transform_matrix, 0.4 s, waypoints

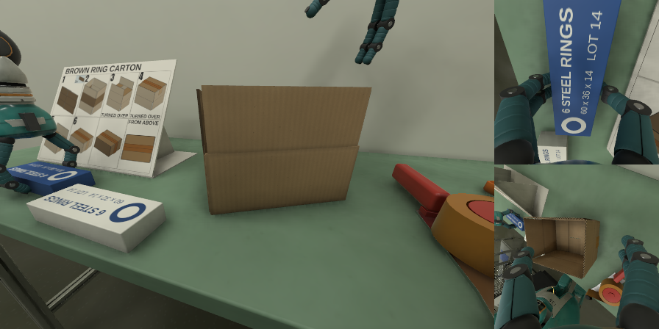R 546 -241 286, 19 44 -88, 14 -90 -42, 126, tips 0 -75 146, 12 74 147, -12 74 146. L 571 366 18, -1 1 -100, 90 -44 -1, 57, tips 0 37 145, 12 -37 146, -12 -38 146. Base. Head -8 22. Camera 197 -13 175, 92 -13 -37, -14 -99 0
right matrix: 0.972 0.136 0.189 0.546 0.040 -0.897 0.440 -0.241 0.230 -0.420 -0.878 0.286; gripper: 0.126; thumb: 0.000 -0.075 0.146; index: 0.012 0.074 0.147; middle: -0.012 0.074 0.146
left matrix: 0.437 0.899 -0.007 0.571 0.899 -0.437 0.007 0.366 0.003 -0.010 -1.000 0.018; gripper: 0.057; thumb: 0.000 0.037 0.145; index: 0.012 -0.037 0.146; middle: -0.012 -0.038 0.146
base: 0.000 0.000 0.000
head: -0.139 0.384

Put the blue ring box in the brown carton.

right index: 0.012 0.074 0.146
left matrix: 0.437 0.899 -0.005 0.572 0.899 -0.437 0.006 0.365 0.003 -0.007 -1.000 0.068; gripper: 0.042; thumb: 0.000 0.002 0.133; index: 0.012 -0.006 0.138; middle: -0.012 -0.006 0.138
